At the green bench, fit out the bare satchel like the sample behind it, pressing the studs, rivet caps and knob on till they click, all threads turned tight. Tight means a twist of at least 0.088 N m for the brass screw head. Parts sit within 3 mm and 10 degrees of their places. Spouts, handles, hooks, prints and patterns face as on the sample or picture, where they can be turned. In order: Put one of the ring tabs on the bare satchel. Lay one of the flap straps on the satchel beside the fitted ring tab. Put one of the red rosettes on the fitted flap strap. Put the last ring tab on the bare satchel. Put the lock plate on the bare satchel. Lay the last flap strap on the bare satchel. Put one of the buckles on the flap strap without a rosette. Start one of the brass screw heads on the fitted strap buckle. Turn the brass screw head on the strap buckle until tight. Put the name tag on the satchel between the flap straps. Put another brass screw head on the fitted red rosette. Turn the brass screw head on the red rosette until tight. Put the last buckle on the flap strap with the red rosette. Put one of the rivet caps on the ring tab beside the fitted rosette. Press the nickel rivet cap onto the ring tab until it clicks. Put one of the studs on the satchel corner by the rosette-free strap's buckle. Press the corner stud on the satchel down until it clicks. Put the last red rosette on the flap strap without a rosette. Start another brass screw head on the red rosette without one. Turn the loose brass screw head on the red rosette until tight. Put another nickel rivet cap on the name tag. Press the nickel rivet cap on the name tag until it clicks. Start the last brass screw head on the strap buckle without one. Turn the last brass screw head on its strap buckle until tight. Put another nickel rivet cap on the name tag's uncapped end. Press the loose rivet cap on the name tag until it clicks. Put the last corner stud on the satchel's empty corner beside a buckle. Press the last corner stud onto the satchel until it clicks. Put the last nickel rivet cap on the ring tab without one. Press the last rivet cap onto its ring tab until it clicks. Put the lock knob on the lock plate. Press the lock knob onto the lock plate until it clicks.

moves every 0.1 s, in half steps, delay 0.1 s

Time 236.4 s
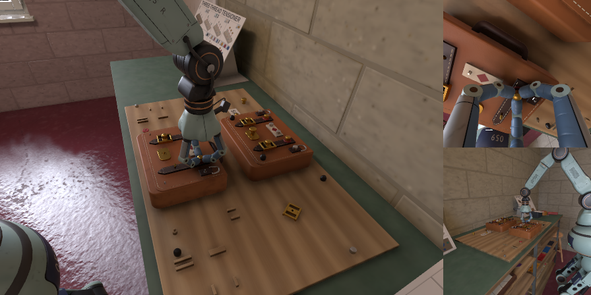C538 R492605375500600500515500401008t500488632i511506632m489506631e443478342

R500498500500604500500
R500498500500606500500
R501496498500598500500
R501498498500562500500
R500498500500522500500
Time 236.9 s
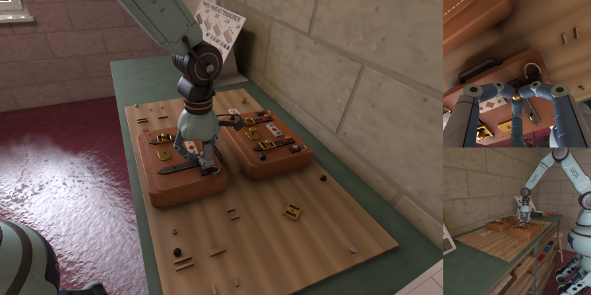C538 R492605375500600500431500428008t500488632i511506632m489506631e442478341

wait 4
R501496498
R501494498
hold
hold
R500500500
hold
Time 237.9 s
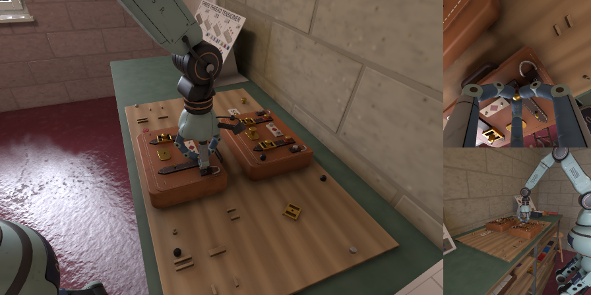C538 R492606375500600500428500431008t500488632i511506632m489506632e442478342

hold
hold
R501496498500494500500t500505497i492495494m508497495
R501494498500484500500t500502499i497498498m503499498
R501496498500468500500t500499500i501500500m499500500
R500496500500450500500t500497500i502501500m498501500
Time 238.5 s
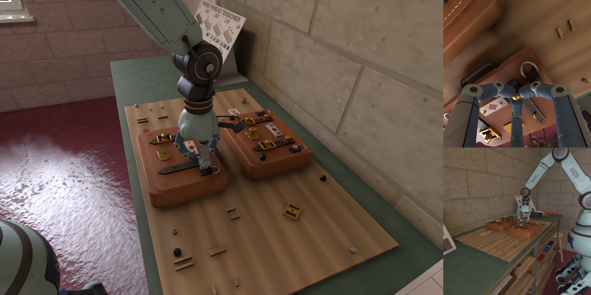C538 R492605375500600500434500425010t500487632i511506632m488506632e442478341

R500496500500426500500t500496499i503502499m498502499
R500498500500404500500
R500500500500396500500i502501500
R500502500500394500500m499501501
R500502500500392500500t500499501i501501501
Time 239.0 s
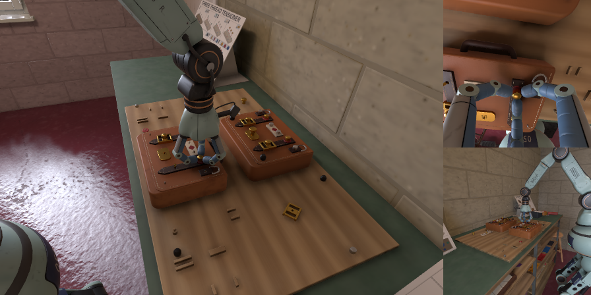C538 R493605375500600500517500401017t500483631i514508632m486508631e442478341

R500500500500392500500
R500500500500392500500i501500501
R500500500500392500500m499500500
R500500500500392500500i501500500
R500500500501392498500
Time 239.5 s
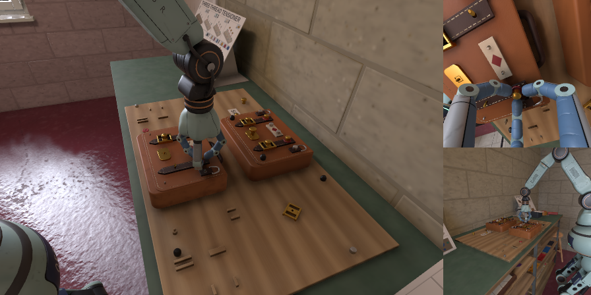C538 R493605375500600500588500453019t500482632i515509633m485509632e442478341

R500500500501392498500
R500500500500392500500
R500500500500392500500
R500500500500394500500
R500500500500394500500
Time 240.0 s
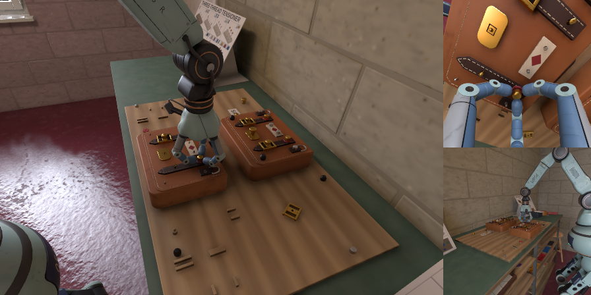C538 R492605375500600500582500557020t500482632i516509633m484509632e442478341

R500500500500390500500
R500500500501390498500
R500500500501394498500
R500500500498392499500
R500500500498392499500
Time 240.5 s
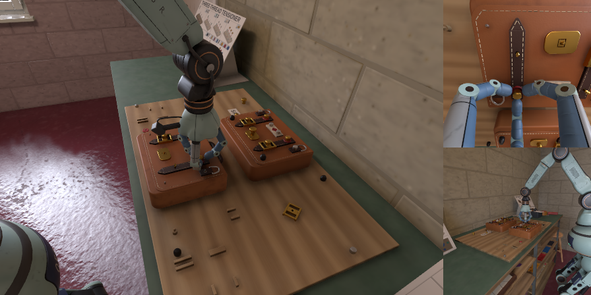C538 R492605374500600500495500600020t500482632i516509633m484509632e442478341

R500500500500392500500
R500500500500392500500
R500500500501392498500
R500500500501392498500
R500500500500394500500
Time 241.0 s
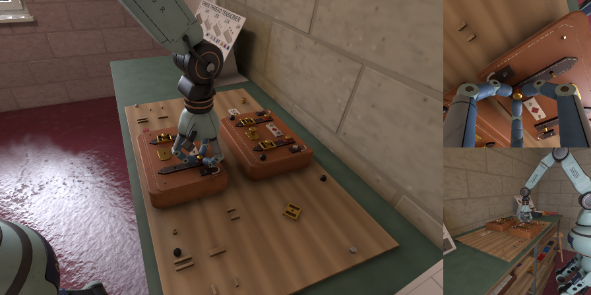C538 R492605375500600501418499558020t500482632i516509633m484509632e442478341

R500500500500392500500
R500500500501392498500
R500498500501400498500
R500498500498438499500
R500500500500478500500
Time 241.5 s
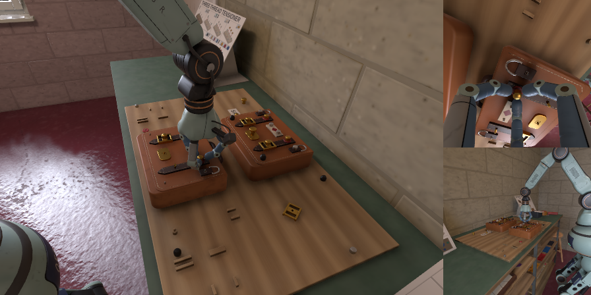C538 R493605375500600501405500468020t500482632i516509633m484509632e442478341

R500502500500496500500
hold
hold
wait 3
R500502500
hold
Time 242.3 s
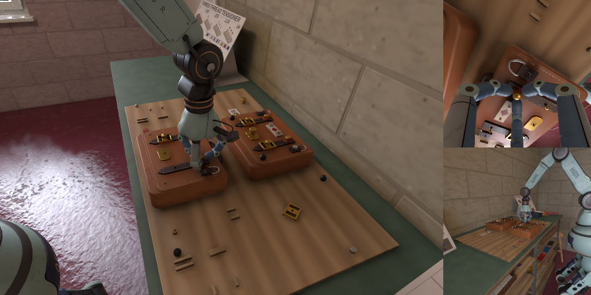C538 R493605375500600500407500464020t500482632i516509633m484509632e442478341

hold
hold
R500500500500506500500t500505500i496498500m504498500
R500500500500514500500
R500500500500520500500t500505500i496498500m504498500
R500500500500528500500t500504500i496497500m504498500
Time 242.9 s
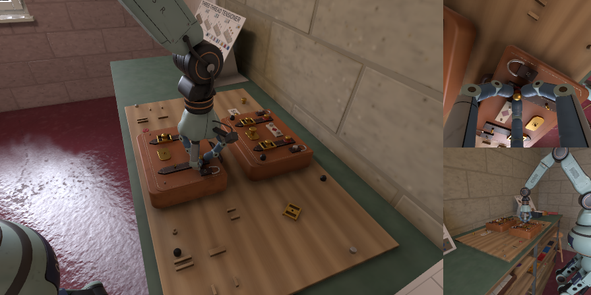C538 R493605375500600500404500470013t500486632i513507633m487507633e442478341

R500500500500544500500t500500499i498499499m502499499
R500500500500560500500t500503497i494497496m505497496
R500500500500580500500t500506495i491495492m509494492
R500500500500596500500t500507495i490495492m510494492
R500498500500604500500m509494493
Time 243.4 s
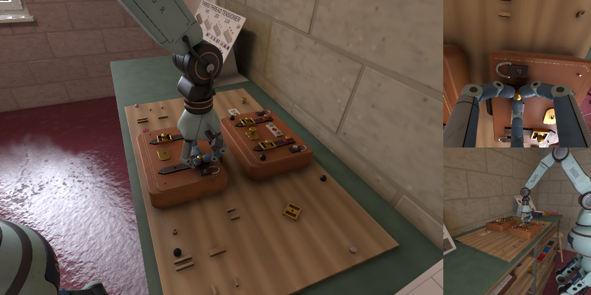C538 R492605375500600500403500525009t500488632i511506632m489507632e442478342

R500498500502604501500
R500498500502604501500m508494494
R500498500499606502500
R500498500499606502500
R500498500500604500500
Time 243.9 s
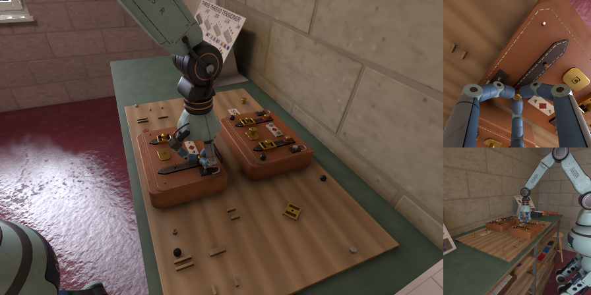C538 R492605375500600500458500591009t500488631i511506632m489506631e442478342

R500496500500606500500
R500496500500606500500
R500498500502606501500
R500498500502604501500
R500498500499604502500
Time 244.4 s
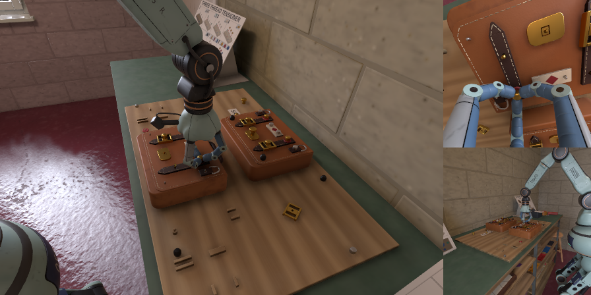C538 R492605375500600501560499580009t500488632i511506632m489506631e442478341

R500498500499606502500
R500498500500604500500
R500496500500604500500
R500496500500606500500
R500498500502606501500
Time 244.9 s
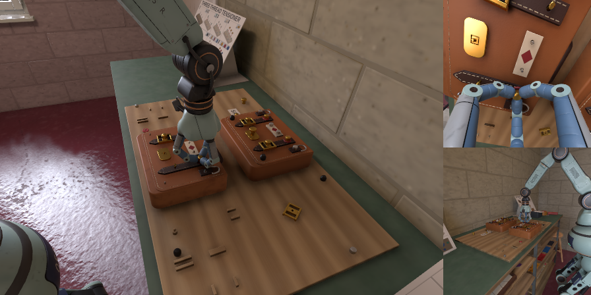C538 R492605375500600500600500506009t500488632i511506632m489506632e442478342

R500498500502604501500
R500498500500604500500
R500496500499604502500
R500496500499604502500
R500498500500606500500
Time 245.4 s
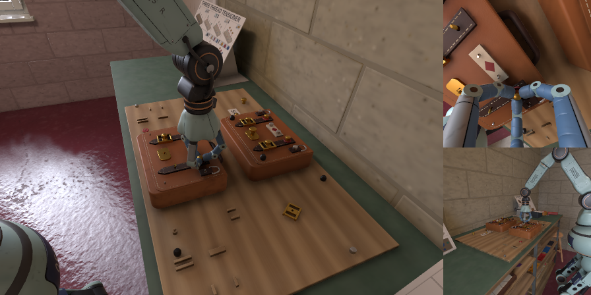C538 R492605375500600500561500421009t500488632i511506632m489506632e443478341

R500498500500606500500
R500496500500606500500
R500496500500604500500
R500498500500604500500
R500498500500598500500
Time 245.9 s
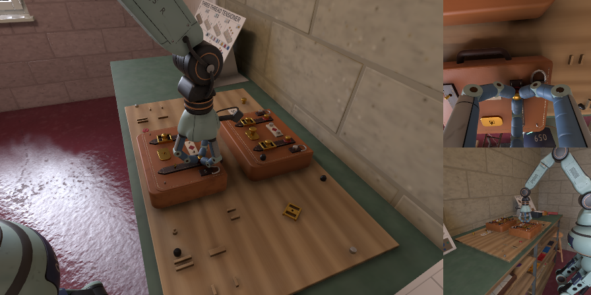C538 R492605375500600500468500405009t500488632i510506632m489506632e442478341

R500496500500562500500i492494494m508494494
R500496500500522500500
hold
R502498501500500500500
Rt500505496i494496495m506495495
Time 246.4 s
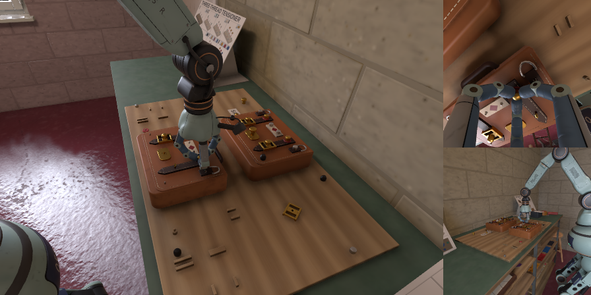C538 R492605375500600500428500430009t500488632i511506632m489506632e443478342

R500496500500494500500t500502499i498498499m502498499
R500496500500484500500t500499500i501500500m499501500
R500498500500468500500t500497500i502501500m498502500
R500500500500450500500t500496499i503502499m497502499
R500500500500426500500i502501499
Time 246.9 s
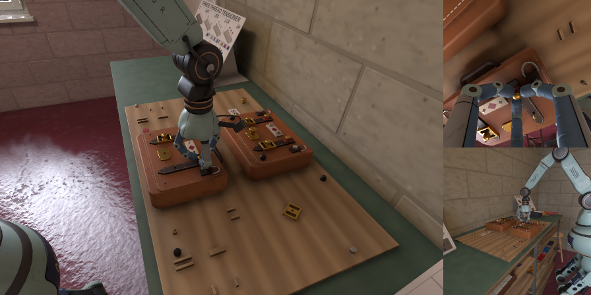C538 R492605375500600500438500422013t500486632i513507633m487507632e442478341

R500500500500404500500t500498500
R500500500500394500500t500499501i501501501m499501501
R500500500500392500500i501501501
R500500500501394498500
R500500500501392498500
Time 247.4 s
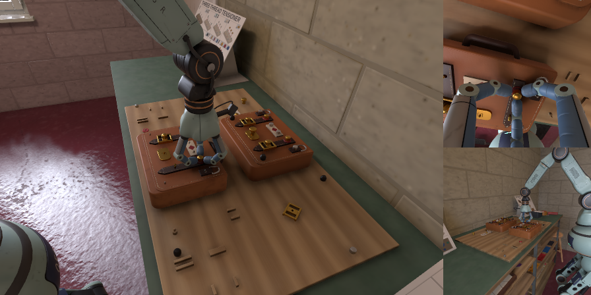C538 R493605375500600500518500402019t500482632i515508632m485509632e442478342

R500500500500392500500
R500500500500392500500
R500500500500394500500
R500500500500392500500
R500500500500392500500
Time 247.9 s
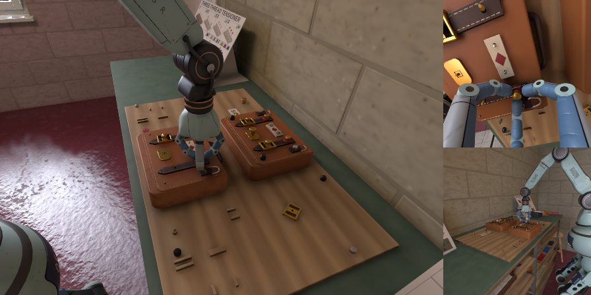C538 R492605375500600500593500462019t500482632i515509632m485509632e442478341

R500500500501392498500
R500500500501394498500
R500500500500392500500
R500500500500392500500
R500500500500392500500
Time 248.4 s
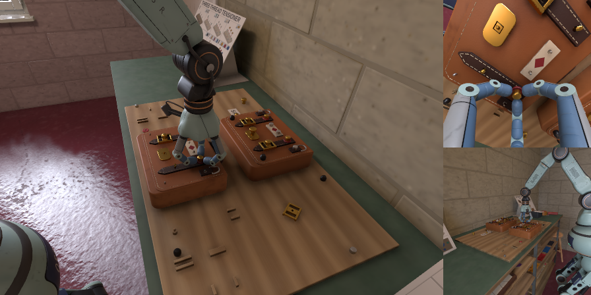C538 R492605375500600500582500558019t500482632i515509632m485509632e442478341

R501500498499392497500
R500500500499392497500
R500500500500392500500
R500500500500392500500
R500500500500394500500
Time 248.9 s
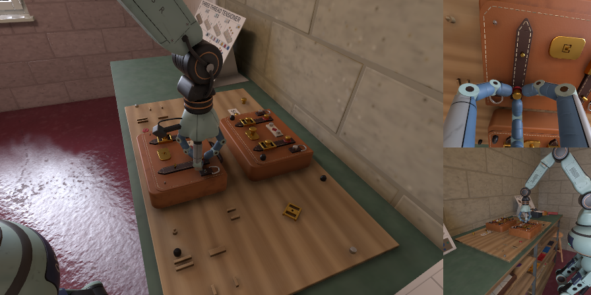C538 R492605375500600500494500600019t500482632i515509632m485509632e442478341

R500500500500394500500
R500500500500392500500
R500500500501390498500
R500500500501392498500
R500500500499392497500
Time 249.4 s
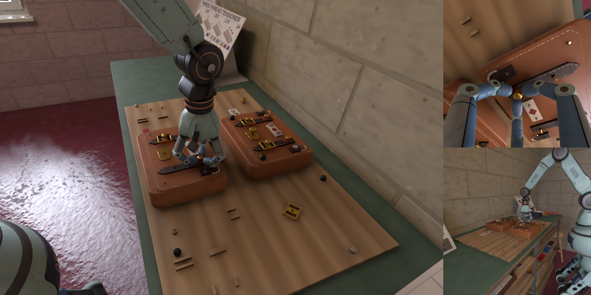C538 R492605375499600501408499540019t500482632i515509632m485509632e442478341

R500500500498392499500
R500500500500400500500
R500500500500438500500
R500500500500478500500
hold
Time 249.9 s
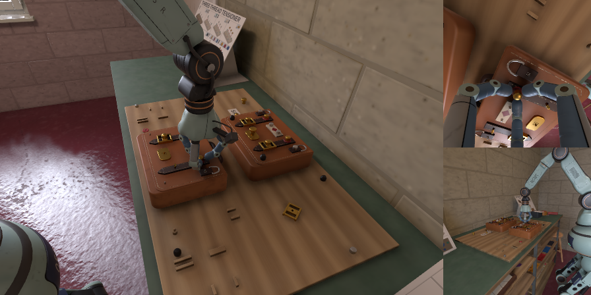C538 R493605375500600500406500466019t500482632i515509632m485509632e442478341

hold
R500500500500508500500t500505500i496498500m504498500
R500500500500514500500
R500500500500520500500t500505500i496497500m504497500
R500500500500528500500t500504500i498499500m504497500
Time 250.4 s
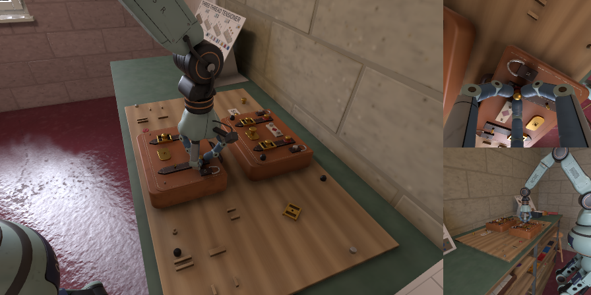C538 R493605375500600500405500469013t500486632i513508633m487508633e442478342

R500500500500544500500t500501499i497499498m502499498
R500500500500560500500t500503497i493497495m506496495
R500500500500580500500t500505495i490495492m509495492
R500500500500596500500t500506496
R500498500500604500500t500506496i490495493m510495493
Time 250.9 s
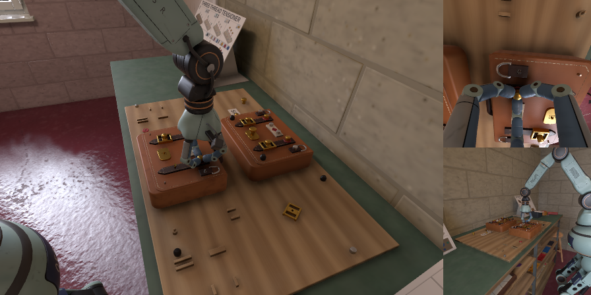C538 R492605375500600500401500516009t500488632i511506632m489507632e442478341

R500498500500606500500
R500498500500604500500m509494493
R500498500502606501500
R502498501502606501500
R502498501499606502500
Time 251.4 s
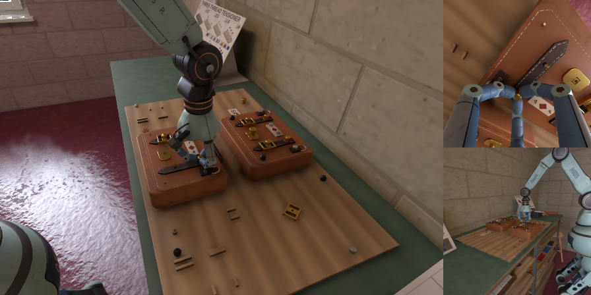C538 R492605374500600500458500591009t500488632i511506632m489506632e442478341

R502498501499604502500
R502498501500604500500
R500498500500604500500
R500498500500606500500
R502498501500606500500
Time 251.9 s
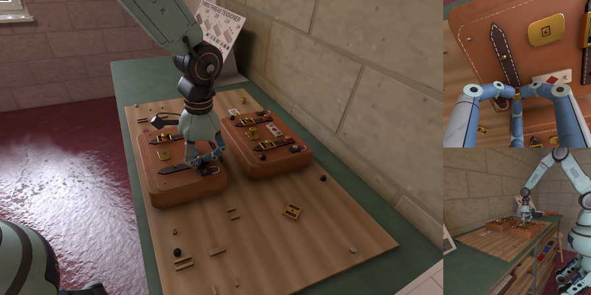C538 R492605374500600500551500586009t500488632i511506632m489506632e443478342

R502496501500604500500
R500496500500604500500
R501498498500604500500
R501498498500606500500
R500498500502604501500
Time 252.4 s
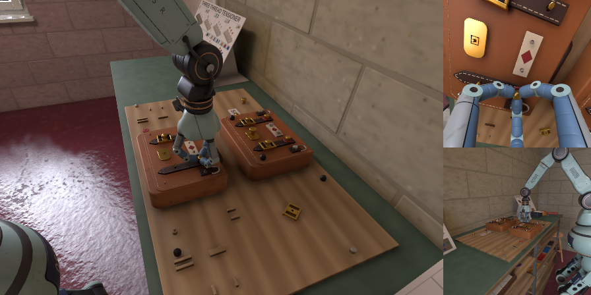C538 R492605375500600500600500496009t500487632i511506632m489506632e442478342

R500498500502604501500
R501496498500606500500
R500498500499606502500
R500498500499604502500
R500496500500606500500
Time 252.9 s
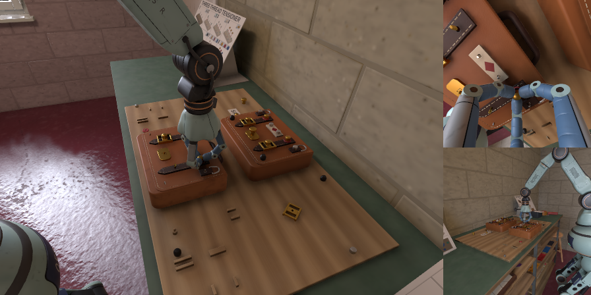C538 R492605375499600500552501415009t500488632i511506632m489506632e443478342

R500498500500604500500
R500498500500604500500
R500496500499606502500
R500496500500606500500
R500498500500598500500
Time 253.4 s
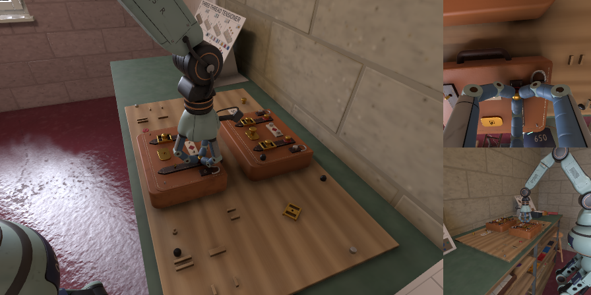C538 R492605375500600500468500405009t500488632i511506632m489506632e443478342

R500498500500560500500
hold
R500496500500504500500t500505496i493496495m508496494
Rt500504497i495497496m506496495
hold
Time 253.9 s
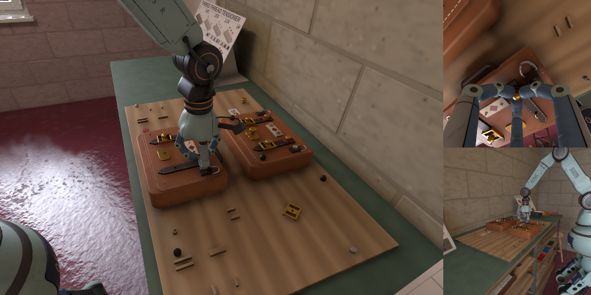C538 R492605374500600500428500431009t500488632i511506632m489506632e442478341

R500498500i494497496
Rm507496495
R500496500
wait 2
R500496500500492500500t500503498i495498497m505497496
R500496500500484500500t500501499i498499499m502499499
R500496500500470500500t500499500i501500500m499501500
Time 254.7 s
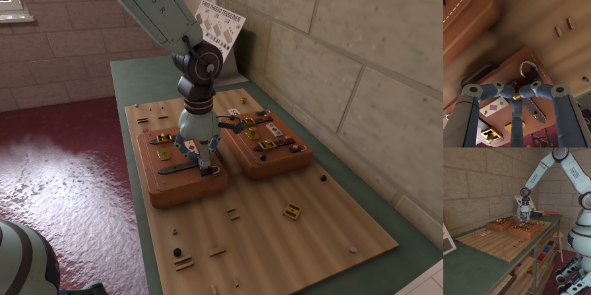C538 R493605375500600500432500426010t500487632i511507633m488507632e442478341

R498498499500450500500t500497500i503501500m497502500
R498498499500424500500t500496499i503501499
R500500500500402500500t500497500
R500500500500392500500i502501500m499501500
R500500500500390500500
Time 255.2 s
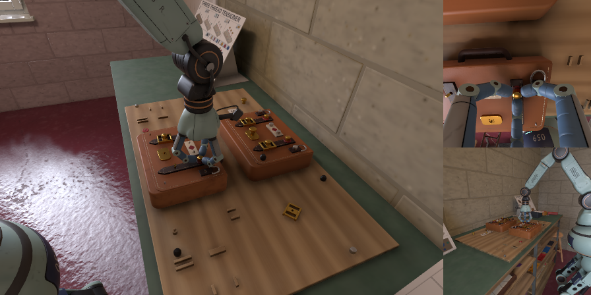C538 R492605375500600500489500401017t500483632i514508632m485508632e442478341

R500500500500390500500
R500500500500390500500t500499500
R500500500500390500500
R500500500501390498500i501501500
R500500500501388498500
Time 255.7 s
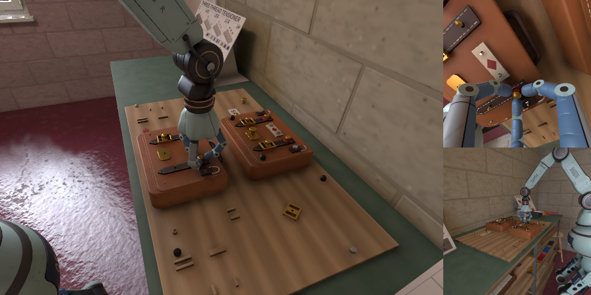C538 R492605375500600500579500439019t500482632i515508632m485509633e442478341

R500500500500390500500
R500500500500390500500
R500500500500390500500
R500500500500390500500
R500500500500390500500
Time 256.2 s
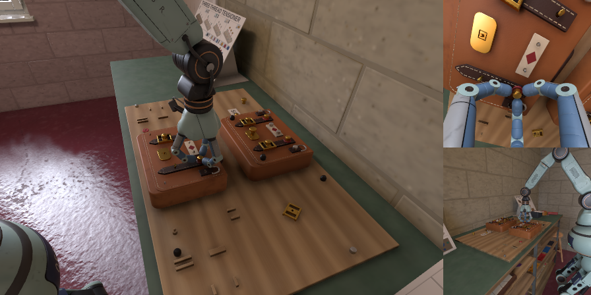C538 R492605375500600500589500546020t500482632i516509632m485509633e442478341

R500500500500390500500
R500500500501390498500
R500500500501390498500
R500500500498390499500
R500500500498390499500
